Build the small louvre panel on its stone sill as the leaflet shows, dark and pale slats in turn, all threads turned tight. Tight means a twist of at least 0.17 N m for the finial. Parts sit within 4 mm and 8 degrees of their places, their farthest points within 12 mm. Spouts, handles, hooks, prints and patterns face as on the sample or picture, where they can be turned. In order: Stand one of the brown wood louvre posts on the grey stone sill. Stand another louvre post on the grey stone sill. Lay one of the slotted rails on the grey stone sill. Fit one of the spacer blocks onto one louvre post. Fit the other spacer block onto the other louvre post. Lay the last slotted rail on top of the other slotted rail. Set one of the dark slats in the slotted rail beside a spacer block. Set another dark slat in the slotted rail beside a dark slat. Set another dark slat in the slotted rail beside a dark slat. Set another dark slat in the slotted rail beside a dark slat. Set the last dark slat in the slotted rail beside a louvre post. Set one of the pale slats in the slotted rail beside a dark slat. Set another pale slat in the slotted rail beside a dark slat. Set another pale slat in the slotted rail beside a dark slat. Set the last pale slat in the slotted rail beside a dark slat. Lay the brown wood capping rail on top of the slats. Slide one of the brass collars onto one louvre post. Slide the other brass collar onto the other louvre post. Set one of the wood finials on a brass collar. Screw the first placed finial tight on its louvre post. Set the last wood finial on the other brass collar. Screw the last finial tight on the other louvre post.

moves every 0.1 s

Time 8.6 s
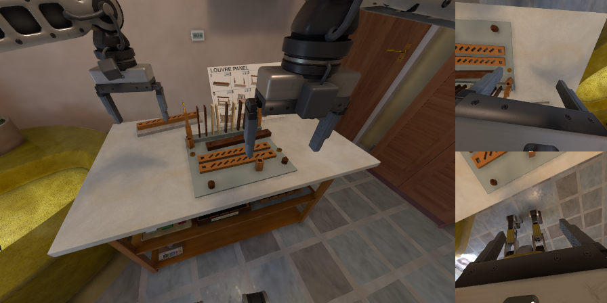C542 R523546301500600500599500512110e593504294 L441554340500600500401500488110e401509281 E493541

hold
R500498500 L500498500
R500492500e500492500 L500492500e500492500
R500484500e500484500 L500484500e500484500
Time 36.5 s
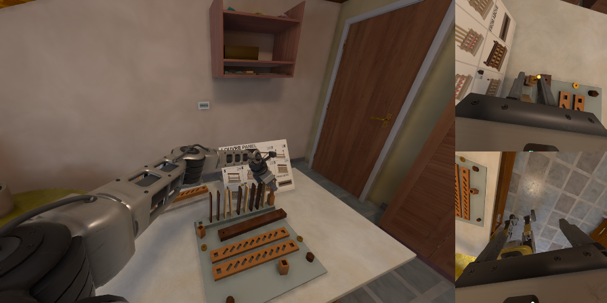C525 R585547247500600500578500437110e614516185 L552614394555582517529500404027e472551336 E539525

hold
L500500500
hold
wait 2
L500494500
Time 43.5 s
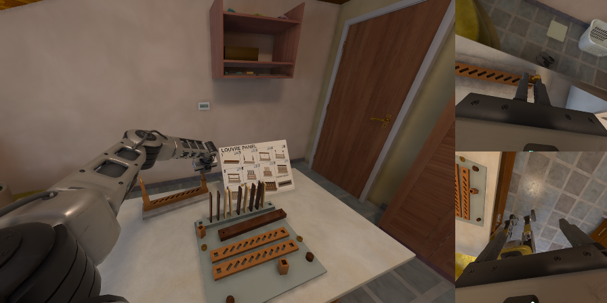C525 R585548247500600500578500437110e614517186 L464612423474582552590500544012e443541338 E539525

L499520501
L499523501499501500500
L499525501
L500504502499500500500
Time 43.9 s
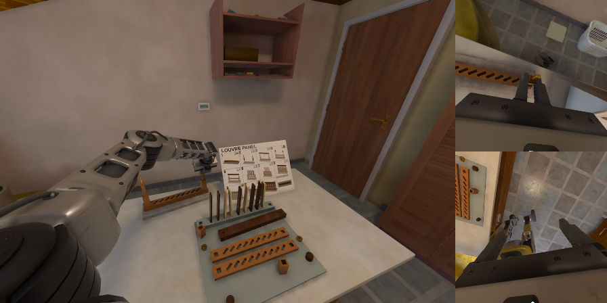C525 R585548247500600501578500437110e614517187 L464612424474581552590500544012e443541339 E539525

hold
hold
hold
hold
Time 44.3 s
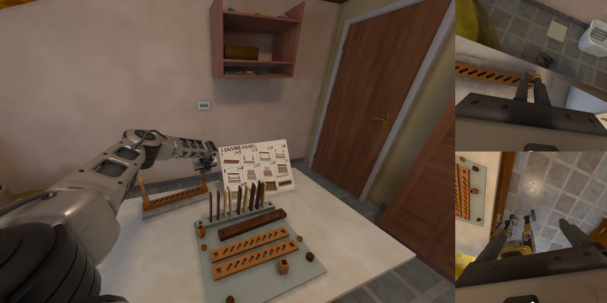C525 R585547247500600500578500437110e614516186 L464611423474581552590500545012e443540337 E539525

hold
L500501501500500500500
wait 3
L500500500
hold
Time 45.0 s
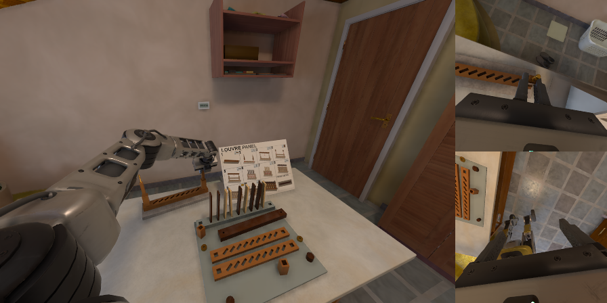C525 R585547247500600500578500437110e614516185 L464611422474582552590500545012e443540337 E539525

hold
hold
L500500500500500500515
hold
hold
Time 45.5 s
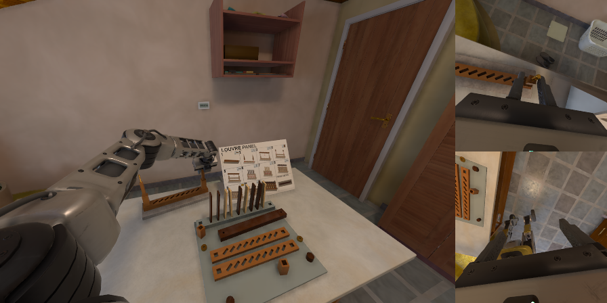C525 R585547247500600500578500437110e614516185 L464611422474582552590500545027e443540337 E539525

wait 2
L500497500
L499492499499501500500
L499480499
L500467500
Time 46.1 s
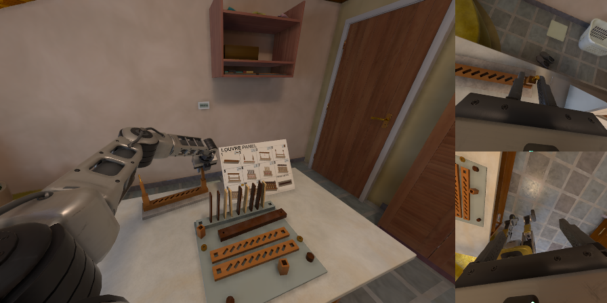C525 R585547247500600500578500437110e614516185 L464607422474582551590501544027e441538337 E539525

L500457500
L500454500
L503465495500503500500
L508480489499506500500
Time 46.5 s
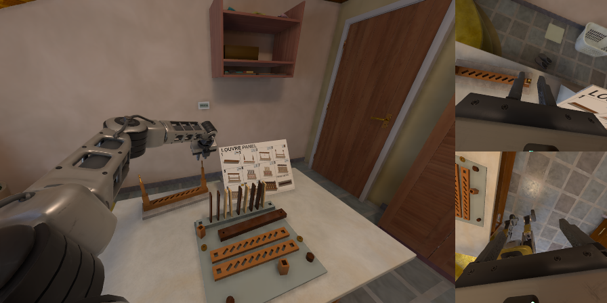C525 R585547247500600500578500437110e614516185 L464591422475582552590500543027e437532335 E539525

L513493481498511501500
L519499474497515501520
L522503470497517501500
L523506468497518501500e483499493
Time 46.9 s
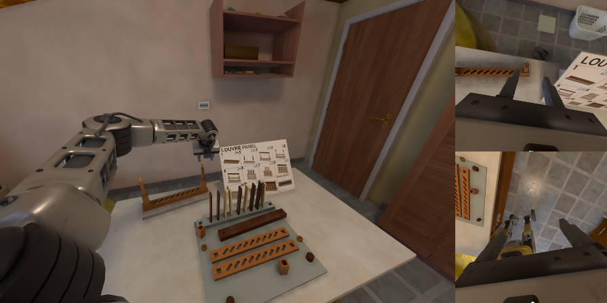C525 R585547247500600500578500437110e614516185 L472588411485584553597503523047e429531332 E539525

L523508468497518501500e486499494
L523509468497518501500e489500495
L524509468497518501500
L523509467497518501500
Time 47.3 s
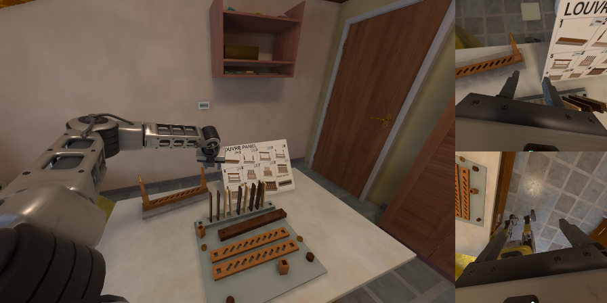C525 R585547247500600500578500437110e614516185 L482592397498585552600505496047e424530330 E539525

R500500500 L523509467497518501500
L523509467496518501500
L523509467496518501500
L522509467497518501500
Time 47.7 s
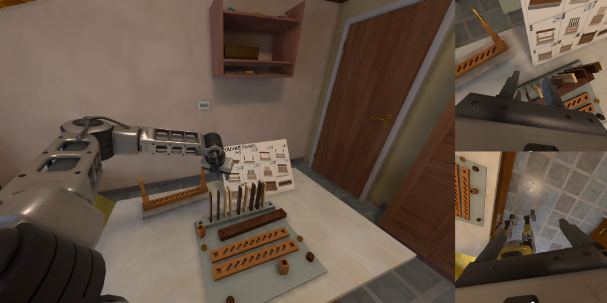C525 R585547247500600500578500437110e614516185 L492595383510588547595506469047e422532329 E539525

L522509467497518501500e500498500
L523509466496518501500
L523510466496518501500
L523512466497519501500
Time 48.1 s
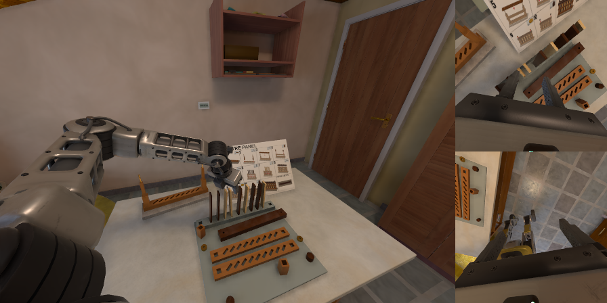C525 R585547247500600500578500437110e614516185 L501599370519590540585506448047e423532330 E539525

L522513466497519501500
L522513466497518501500
L522516466497518501500e514498506
L522518466497518501500
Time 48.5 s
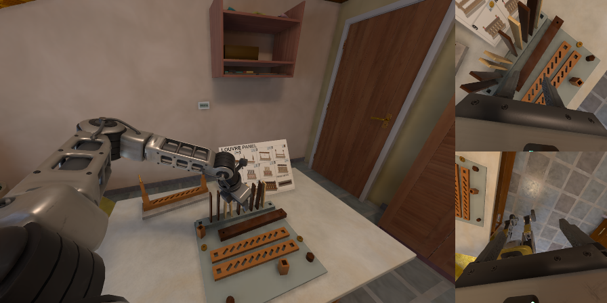C525 R585547247500600500578500437110e614517185 L510604356527592530568504426047e428532332 E539525

L522522466497518501500
L522526465496518501500
L521532467497517501500
L519537470497516501500
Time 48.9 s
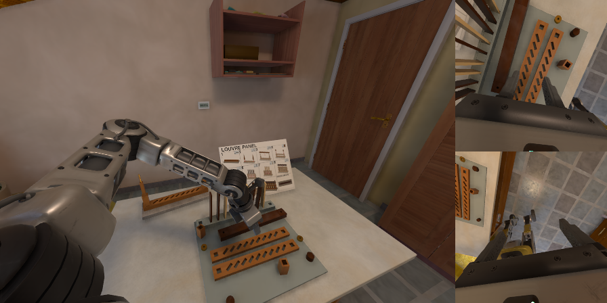C525 R585547247500600500578500437110e614516185 L521616339532593516543501410047e438534336 E539525

L514541477498512501500e526515507
L509540485498508500500e522515504
L504531492499504500500
L501520497
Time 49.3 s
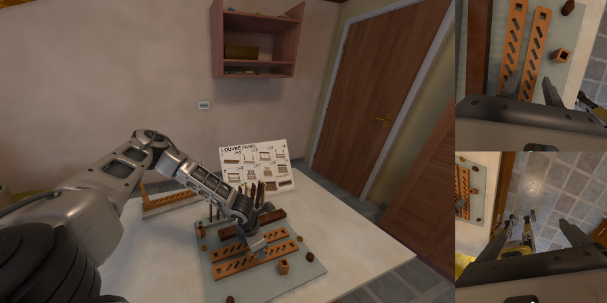C525 R585548247500600500578500437110e614517185 L525632332532594509531499405047e448541338 E539525

L500509499
hold
hold
hold
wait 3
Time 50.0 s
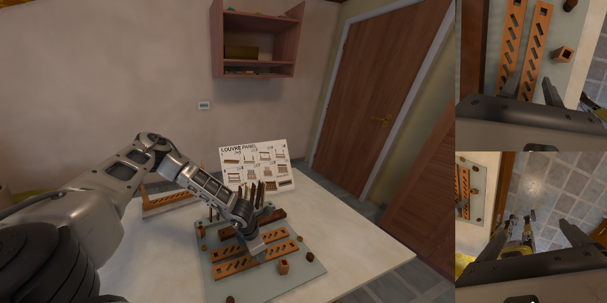C525 R585547247500600500578500437110e614516185 L525635332532594510531499405047e449543338 E539525

L502499502
L504498503501501499500
hold
L501500501
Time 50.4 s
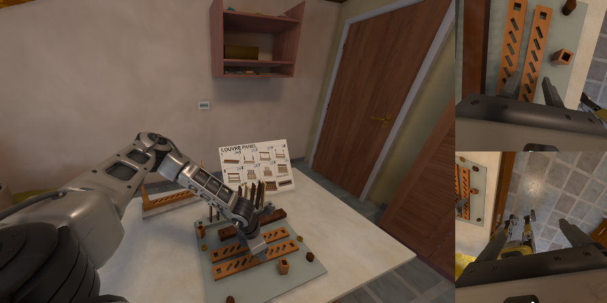C525 R585547247500600500578500437110e614516185 L526634333533594510530500404047e449543338 E539525

hold
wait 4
L500500500500499501500
hold
L500500500
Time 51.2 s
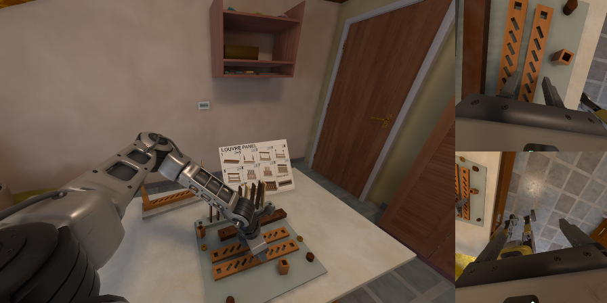C525 R585547247500600500578500437110e614516185 L526635333532594510530500405047e449543338 E539525

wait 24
L501501500
hold
hold
hold
hold
hold
hold
hold
hold
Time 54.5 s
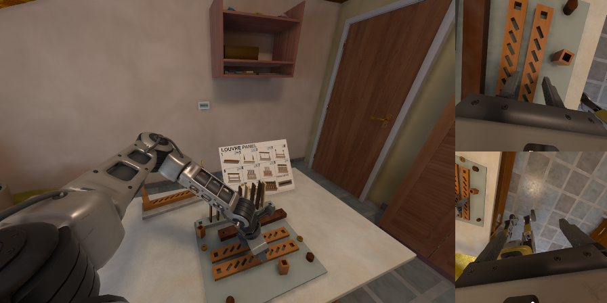C525 R585547247500600500578500437110e614516185 L526635333532594510530500405047e450543338 E539525

L500506499500500499500
L500512499
L500517499
L500518499
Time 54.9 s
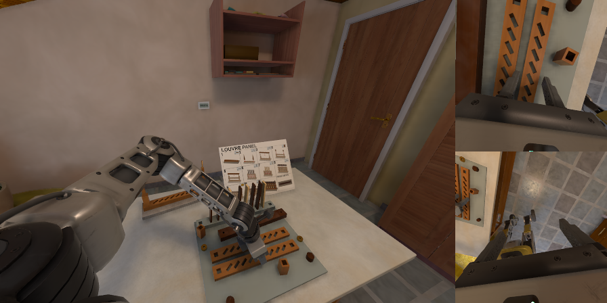C525 R585547247500600500578500437110e614516185 L526639332533594510531500405047e450546338 E539525

L500515499
L500510500
L500505500
hold
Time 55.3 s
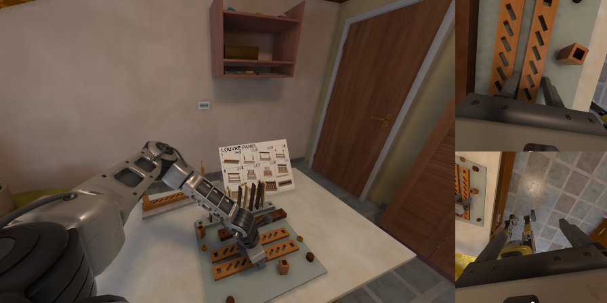C525 R585547247500600500578500437110e614516185 L526644332533594510530500405047e452549338 E539525

hold
L500500500500500500485
hold
hold
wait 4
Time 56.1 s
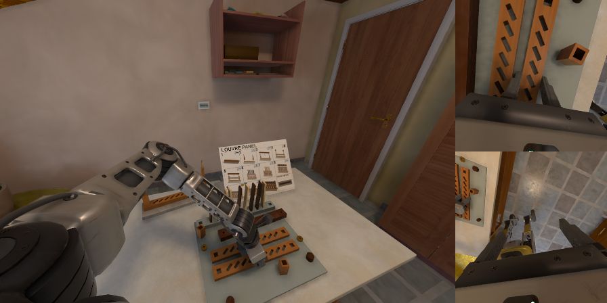C525 R585547247500600500578500437110e614516185 L526644332533594511530500405038e452549338 E539525

hold
hold
L500500500500500500492
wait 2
L500495500
L500488500
L500477500e488492500
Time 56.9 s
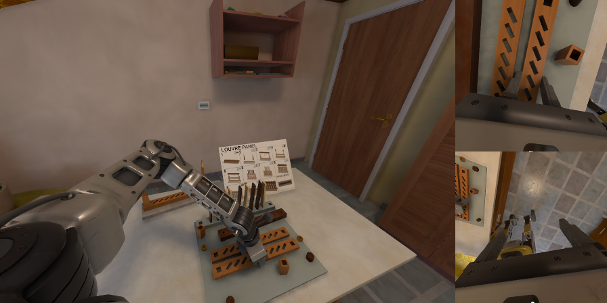C525 R585547247500600500578500437110e614516185 L526641332533594511531500405038e451548338 E539525

L499468501
L496460503
L493454506
L486454512
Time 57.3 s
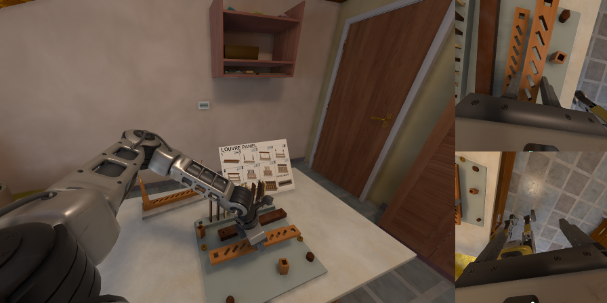C525 R585547247500600500578500437110e614516185 L524623334534594511530500405038e443540337 E539525

L478457517500499500500
L472462522500498500500e461485487
L468468526e463489485
L465473529499498500500
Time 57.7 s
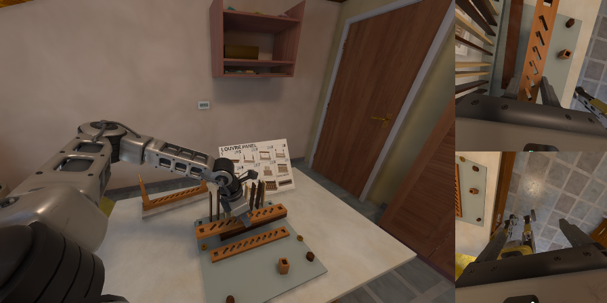C525 R585547247500600500578500437110e614516185 L513608342533594511532500405038e427534332 E539525

L463477531
L461482531500498501500
L461484532501498501500
L460486533500498500500
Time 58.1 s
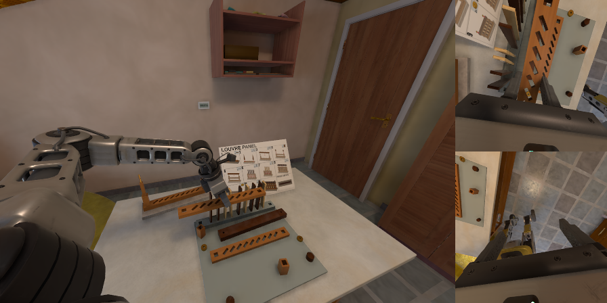C525 R585547247500600500578500437110e614516185 L495599357533594512535500406038e413536324 E539525

L460487533500498500500
L460489533500498500500
L459490533500498501500
L459490533500498501500
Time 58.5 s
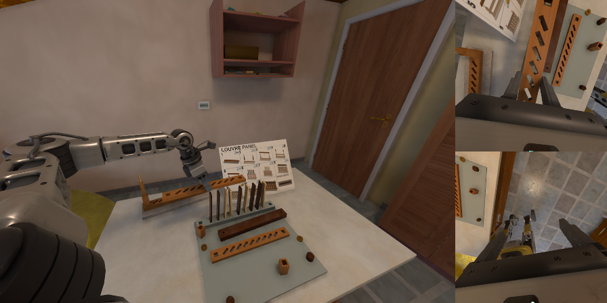C525 R585547247500600500578500437110e614516185 L477595372532594512538499407038e406538318 E539525

L459490533501498500500
L460490533501498500500
L459490533500497501500
L459490532
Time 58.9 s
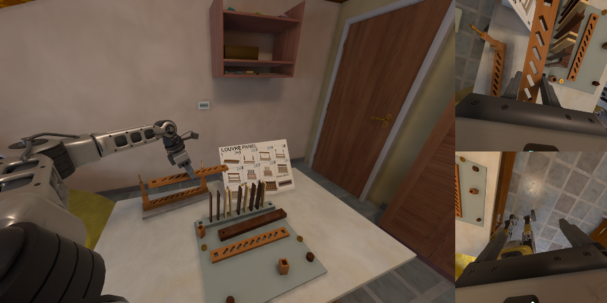C525 R585547247500600500578500437110e614516185 L459590386532594513541499409038e404539317 E539525

L460490532500498500500
L459491533501498500500
Re500500501 L460492533501498501500e514490512
L462496530500498501500
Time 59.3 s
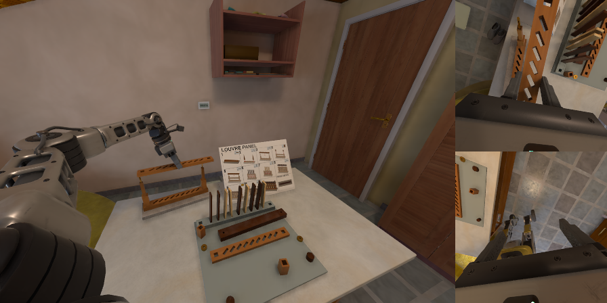C525 R585547247500600500578500437110e614517185 L442587399531594514543499410038e408537320 E539525

L467498527501498500500
L478506518
L488508510501499501500
L495506504
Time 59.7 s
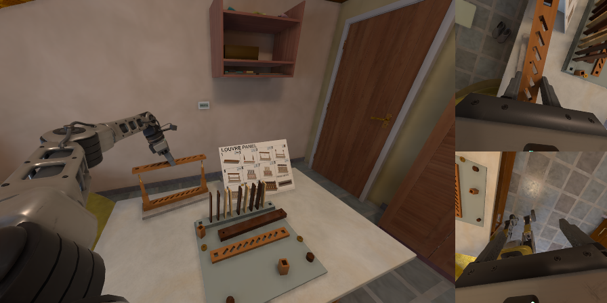C525 R585547247500600500578500437110e614517185 L434589406531594515544500410038e415535325 E539525

hold
hold
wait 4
L501504499500499499500
L502508498
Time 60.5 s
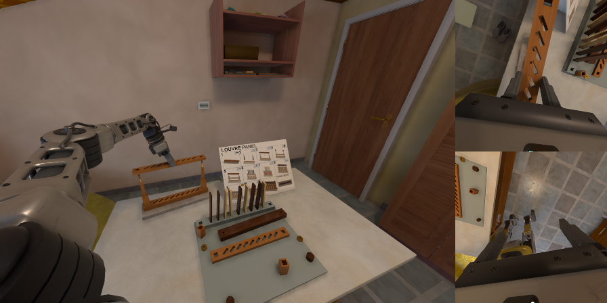C525 R585547247500600500578500437110e614517185 L434591406531594516545500411038e415535325 E539525

L501509499
L500508500
L500510500
L500513500
